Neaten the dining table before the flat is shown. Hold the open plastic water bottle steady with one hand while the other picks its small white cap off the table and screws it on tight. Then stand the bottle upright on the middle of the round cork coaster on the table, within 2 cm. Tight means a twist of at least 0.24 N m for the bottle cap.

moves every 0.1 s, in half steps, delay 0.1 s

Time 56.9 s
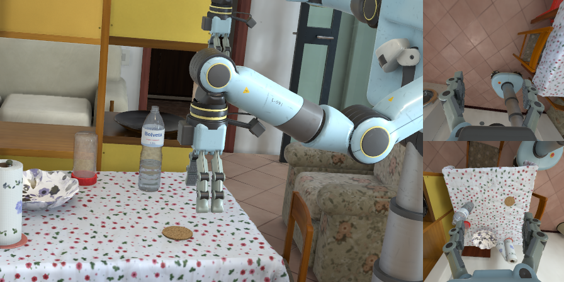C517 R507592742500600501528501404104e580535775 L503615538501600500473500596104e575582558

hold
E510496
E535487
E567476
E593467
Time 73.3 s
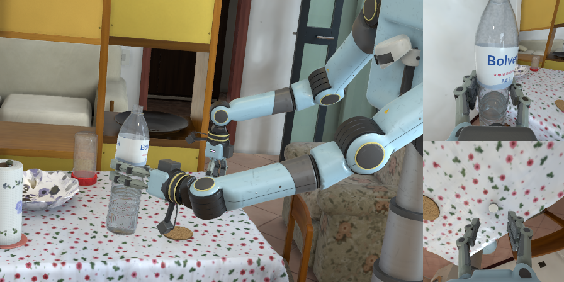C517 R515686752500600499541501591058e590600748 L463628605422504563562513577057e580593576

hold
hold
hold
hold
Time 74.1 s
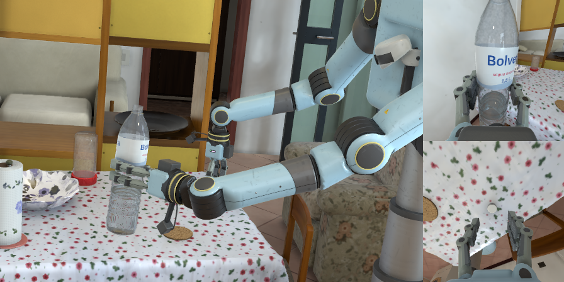C517 R515687753500600500541500591058e590600748 L463628605422504563562513577057e580593576

hold
R500506500
R498516501
R496532499
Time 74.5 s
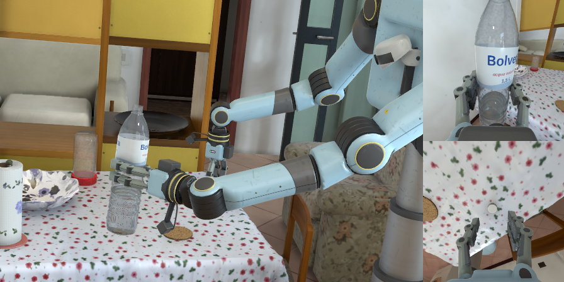C517 R515687753500600500541500591058e590601747 L463628605422504563562513577057e580593576

R495542497
R497548497
R498548494
R499540496
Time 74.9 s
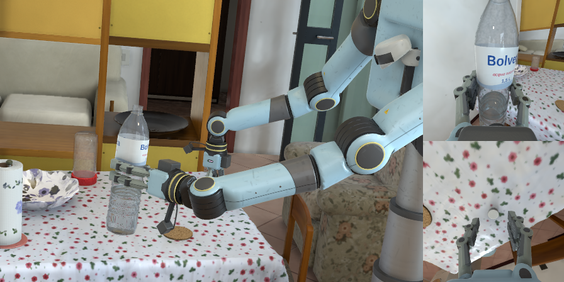C517 R514696752500600499541501591058e585604741 L463629605422504562562513577057e580593576

R499528498502500501460
R502518499502500501460
R504512499502500499460
R502506499500500500460
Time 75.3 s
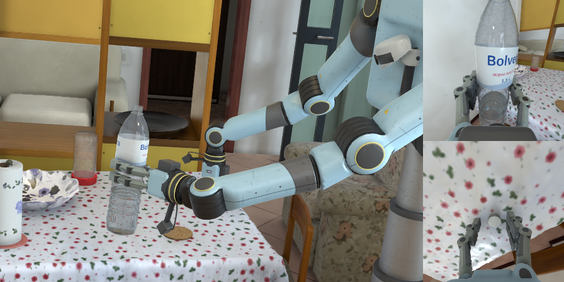C517 R514703752500600500541500591047e582606736 L463629605422504563562513577057e580593576

R500500500500500500466
hold
hold
hold
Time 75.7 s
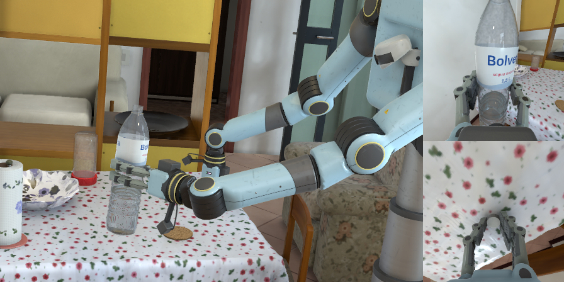C517 R514703752500600500541500591026e581606736 L463628605422504563562513577057e580593576

R500490500
R497478497
R492462484498498501500
R483448467496494501500
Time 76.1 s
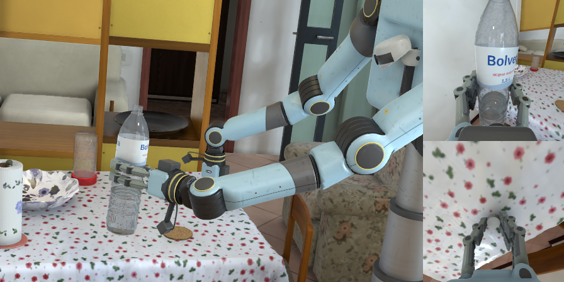C517 R513701751500600500541500591026e582606737 L463628605422503563562513577057e580593576

R473436445496490501500
R464430427496488501500
R459426414497488503500
R457424408497488503500
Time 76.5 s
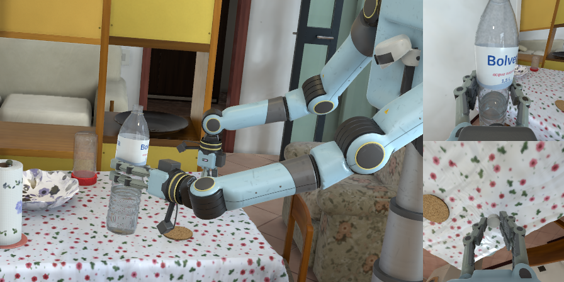C517 R508689741499600498535502594026e584605738 L463628605422503563562513577057e580593576

R459424407497486503500
R458422405497486505500
R459422407497488505500
R459422407497488505500
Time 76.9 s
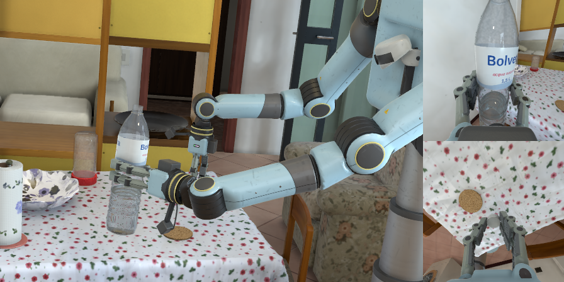C517 R499673722496600497526504597026e581607733 L463628605422503563562513577057e580593576

R459422407498488507500
R459422407498488507500
R460422405496488507500
R460422405496488507500
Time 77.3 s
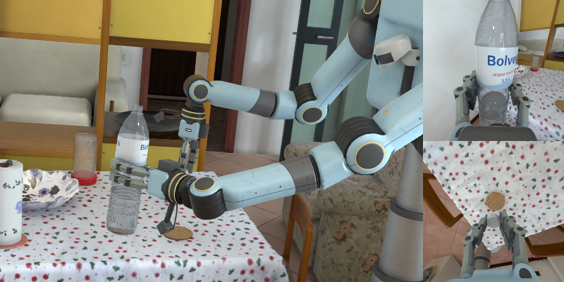C517 R491657703492600495517506598026e574609721 L463628605422503563562513577057e580593576

R463424406496488507500
R465424406496488507500
R465422406496490509500
R465418408496490509500
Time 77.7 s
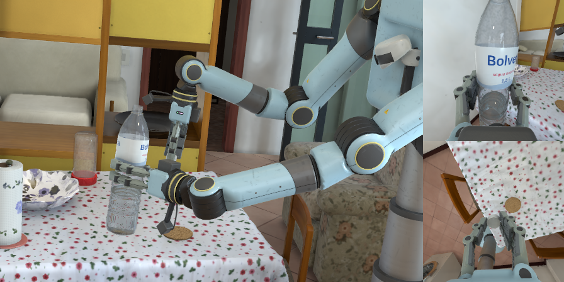C517 R483641683487599491508510599026e565608705 L463629605422504563562513577057e580593576

R468416409496488509500
R468416411496488509500
R468414411496490509500
R471412413498490509500
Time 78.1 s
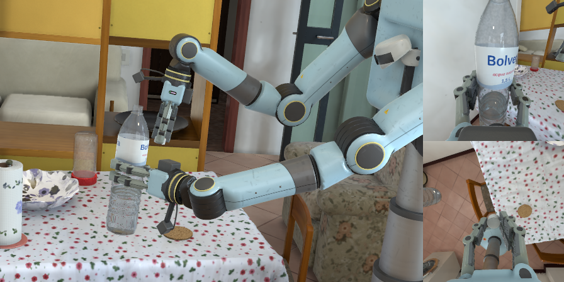C517 R476624664482598488500512599026e556603689 L463629605422503563562513577057e580593576

R473412412498490509500
R475412412498488509500
R478414411500488506500
R484418407499490504500
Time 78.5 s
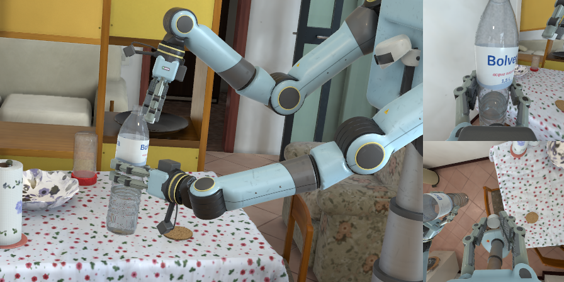C517 R469605645477596485491513599026e549592673 L463628605422503562562513577057e580593576

R488420402499490502500
R493424403501488502500
R499436411501488502500
R504450422501490502500
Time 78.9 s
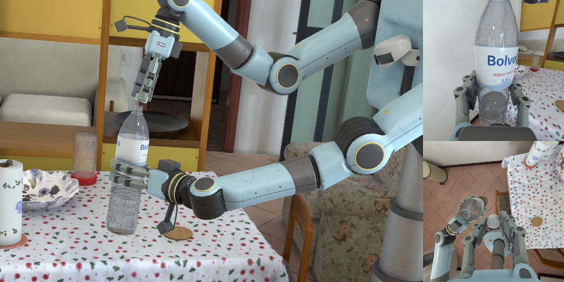C517 R466589625477596484483512598026e543576659 L463629605422503562562513577057e580593576

R504470445501492502500
R505484465
R504498484500498500500
R501502496
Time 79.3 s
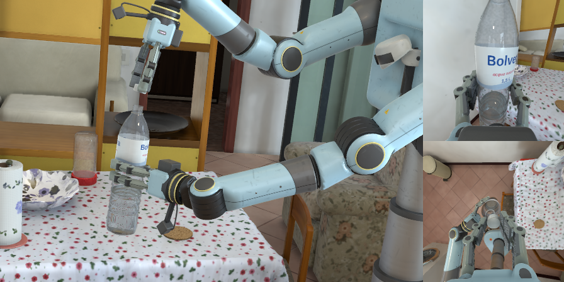C517 R467582612478596484477511597026e543566651 L463629605422503563562513577057e580593576

hold
hold
hold
hold
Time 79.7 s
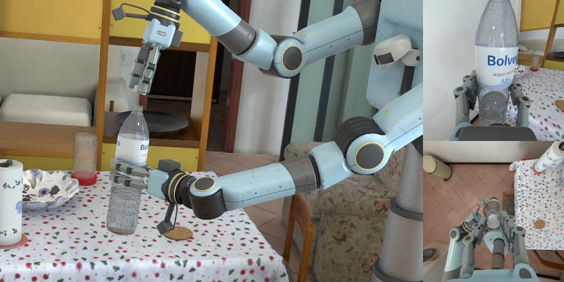C517 R467582611478596484477511597026e543566651 L463629605422504563562513577057e580593576

hold
hold
R502498501
hold
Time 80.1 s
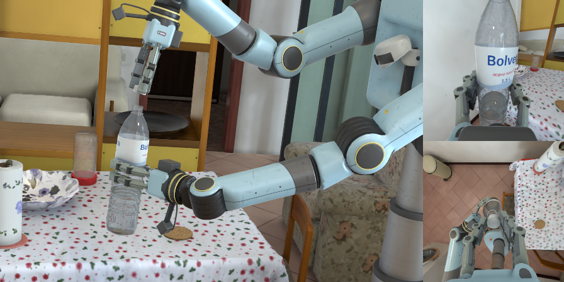C517 R467582611478596484477511597026e543566651 L463628605422504563562513577057e580593576

hold
R502500501
hold
R504504499
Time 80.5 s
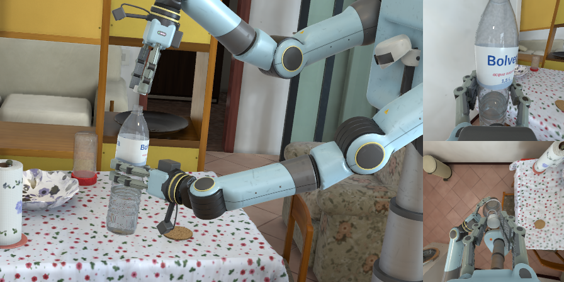C517 R467583612478596484477511597026e543566651 L463629605422504563562513577057e580593576

R504506499
R503508497
R503510497
R505510497
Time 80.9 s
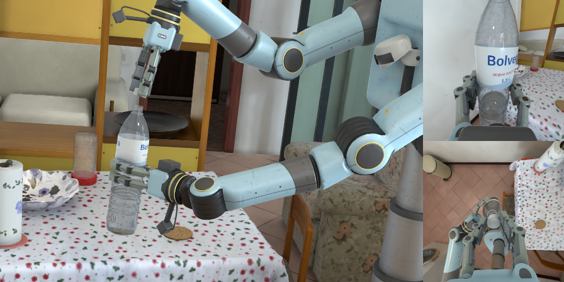C517 R467584611478596484477511597026e543567651 L463628605422504563562513577057e580593576

R505510497
R505510497
R506510498
R503508497
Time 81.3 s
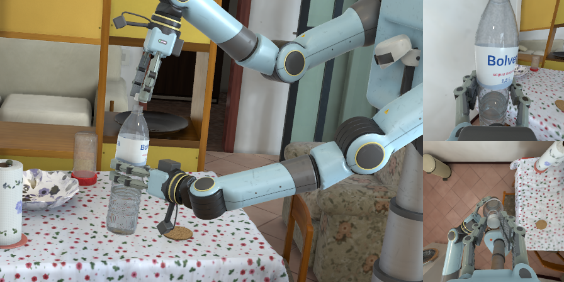C517 R468587611478596484477511597026e544569651 L463628605422504563562513577057e580593576

R503506497
R504506499
R502504499
R502504499
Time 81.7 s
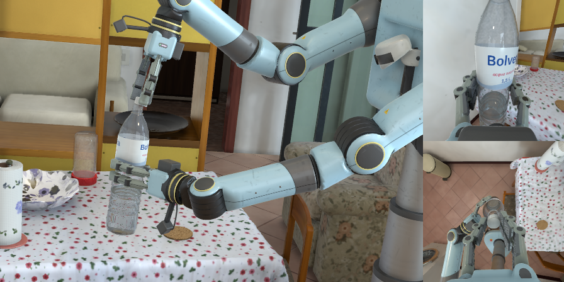C517 R468588610478596484477511597026e545570650 L463628605422504563562513577057e580593576

R502502499
R502502499
R502502499
R502504501
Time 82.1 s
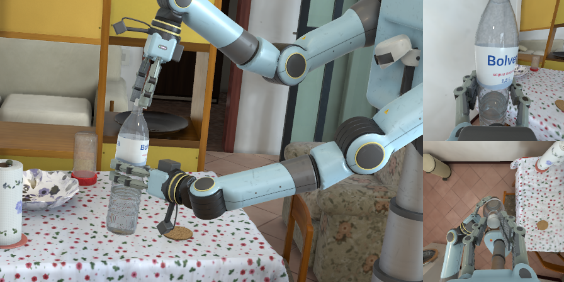C517 R468589610478596484477511597026e545570650 L463629605422504563562513577057e580593576

R502504501
R502498501 L502498499
hold
hold
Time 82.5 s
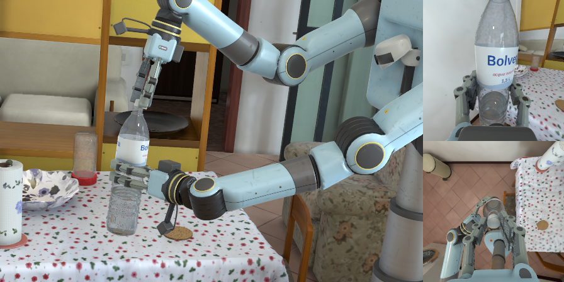C517 R468589610478596484477511597026e545571650 L463629605422504563562513577057e580593576

hold
hold
hold
R500496500501500498500
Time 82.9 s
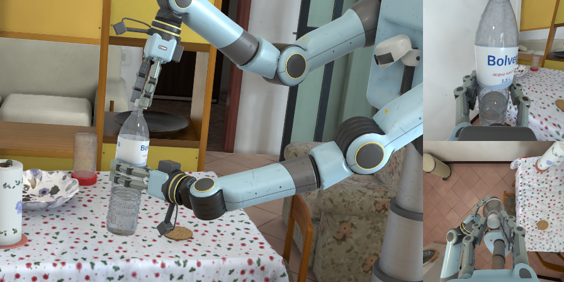C517 R468589610478596484477511597026e545570650 L463629605422504563562513577057e579593576

hold
R498496499 L501496502
R498498499
R496498499
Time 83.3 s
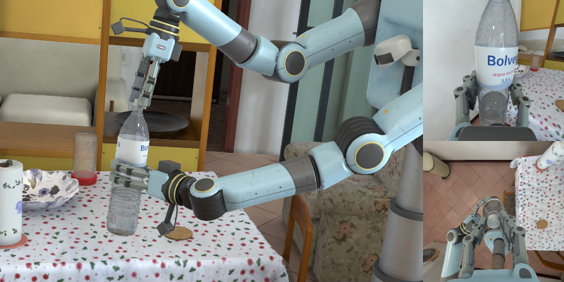C517 R467589610479596484477511597026e544569651 L463629605422503563562513577057e579593576

R496498499
R498498499499500496500
R500500500502498491500
R498500501503498487500
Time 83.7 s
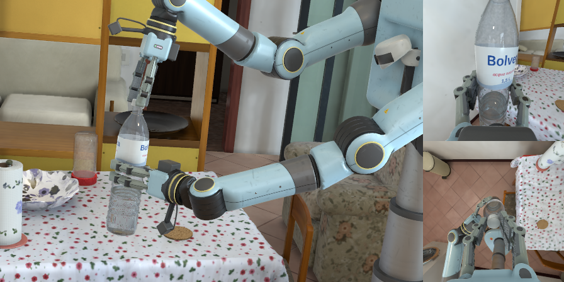C517 R466589609481597484477511597026e543567651 L463629605422504563562513577057e579593576

R500500500502498485500
R500500500503498487500
R502500501503498489500
R502500501504500491500
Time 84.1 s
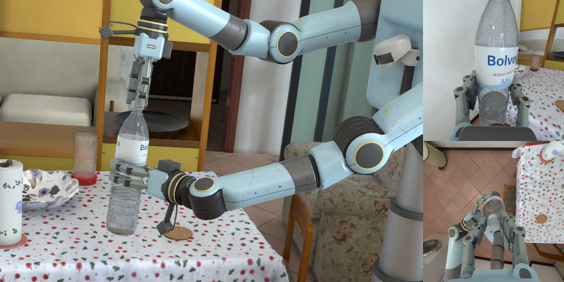C517 R466590609491599486477511597026e539558652 L463629605422504563562513577057e579593576

R502500501502500493500
hold
hold
hold
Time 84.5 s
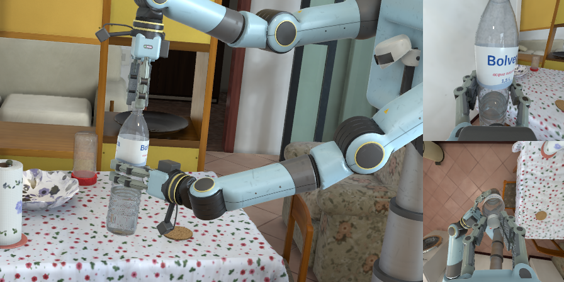C517 R466590609496599488477511597026e537552652 L463629605422504563562513577057e579593576

R502500499
R502504499
R502506499500504500500
R502508499499508498500
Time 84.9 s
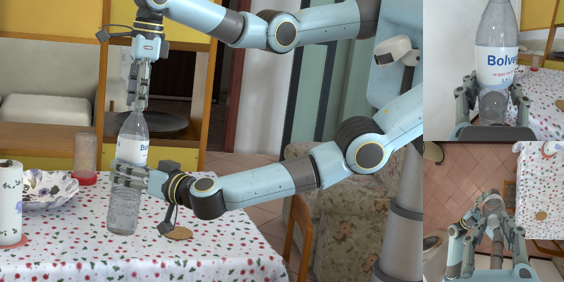C517 R466591609495599488477511597026e538552652 L463629605422503563562513577057e579593576

R504506501499522496500
R504504501498542494500
R504504501497566490500
R502502501497590488500
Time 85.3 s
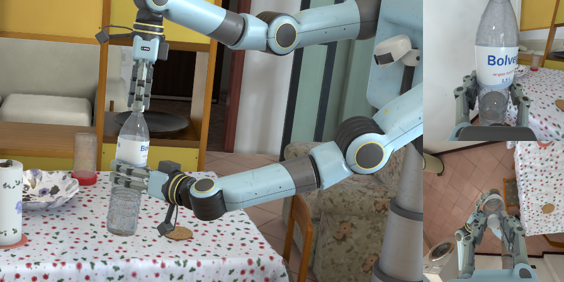C517 R466591609495599487500513599026e538553652 L463629605422504563562513577057e579593576

R502502501496604486500
R504504501496608485500
R504504501496608485500
R504504501496606485500
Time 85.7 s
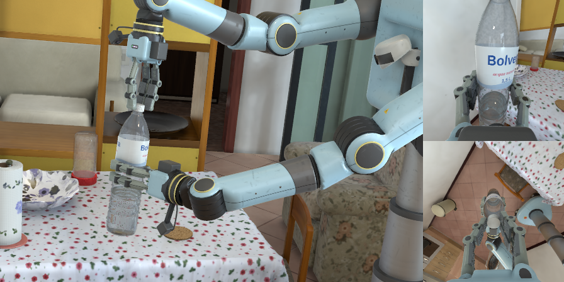C517 R466591609495599487567513573026e538554652 L463629605422503563562513577057e579593576

R504502499496606485500
R502502499496608485500
R504502501496608485500
R504504501494608485500
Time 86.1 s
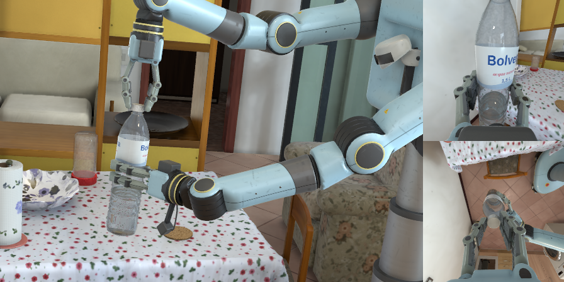C517 R466591609495599488600506504026e538553652 L463629605422503563562513577057e579593576

R504504501494608485500
R504502501496608485500
R502502499496608485500
R502502499494608485500
